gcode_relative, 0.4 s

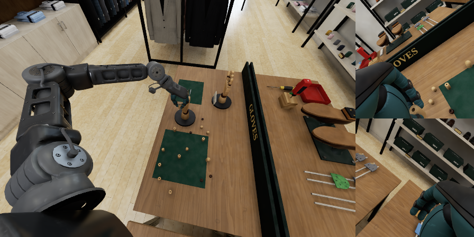R 422 -458 1123, 0 1 -100, 76 -65 0, 56, tips 15 11 124, 24 82 125, 6 82 125, -10 41 66. L 481 410 979, 3 -2 -100, -70 72 -4, 8, tips 15 -35 124, 23 -57 126, 6 -58 125, -10 -43 56. Base. Head 53 56. Camera 203 57 1522, 34 45 -83, 80 -60 0

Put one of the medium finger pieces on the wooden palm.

T1 G91 G1 X0.0 Y0.0 Z0.0 A0.0 B0.0 C0.0 S55.7
T2 G91 G1 X48.9 Y27.6 Z65.7 A-0.3 B-0.2 C4.3 S0.0
